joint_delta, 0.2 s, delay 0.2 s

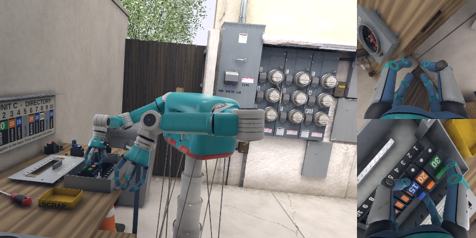R joints 55 29 -47 88 -121 82 -93, 524 -86 78, 19 28 -94, 85 -52 2, 37, tips 0 -24 122, 75 0 122, 0 26 122, -83 0 119. L joints 67 82 -66 113 -109 71 -70, 502 391 184, 42 9 -90, -45 -85 -29, 27, tips 0 21 123, 21 0 123, 0 -20 123, -21 0 123. Torso joints 501. Base. Camera 693 1050 521, -47 -87 -17, -88 46 9

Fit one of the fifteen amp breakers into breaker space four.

R485492485475489471485485t500531480i500500500m500457467r500500500 L501495499493501500496501t500501499i500500500m500500500r500500500 B500500500
